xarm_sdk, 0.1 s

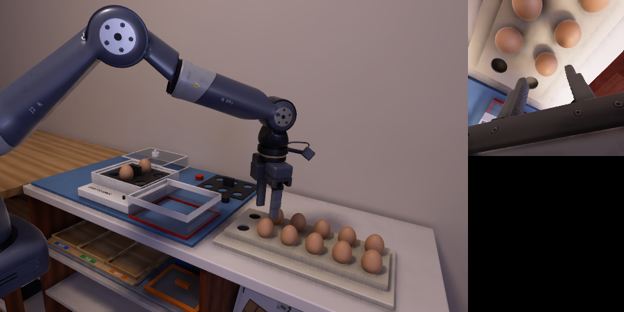R 476 -442 103, 0 0 -100, -63 -77 0, 56. Base. Camera -143 -667 426, 85 44 -29, 47 -88 6
arm.set_servo_cartesian([476.3, -442.3, 102.9, 180.0, 0.2, -39.3])
arm.set_gripper_position(431)
base.move(0.0, 0.0, 0.0)

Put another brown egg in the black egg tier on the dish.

arm.set_servo_cartesian([476.4, -446.6, 98.8, 179.8, -0.1, -39.3])
